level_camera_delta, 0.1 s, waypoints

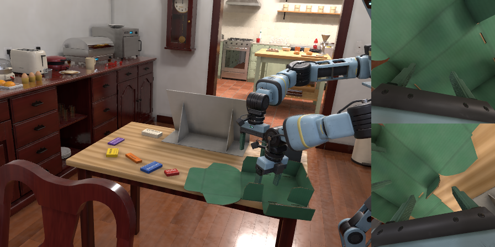R 305 517 1245, 0 100 -4, -71 3 71, 90. L 336 586 1082, -4 99 13, 87 -3 50, 85. Base. Camera 619, 2 32 95, 100 -5 0

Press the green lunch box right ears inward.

R499499496504449501500 L516494505497444500500 B500500500
